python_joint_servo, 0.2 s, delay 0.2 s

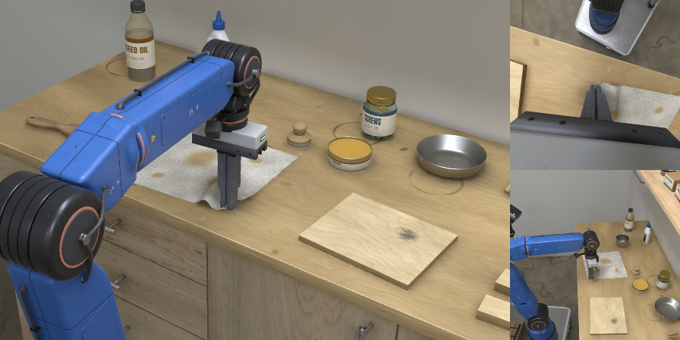R joints -16 -17 109 0 88 -1, 621 31 13, -1 0 -100, -30 95 0, 2. Camera -310 -912 895, 62 59 -52, 69 -72 2
arm.servo_j([-0.283, -0.292, 1.900, 0.000, 1.544, -0.025])
arm.gripper.move(0.002)

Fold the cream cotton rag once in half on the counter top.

arm.servo_j([-0.296, -0.291, 1.903, -0.002, 1.541, -0.013])
arm.gripper.move(0.005)
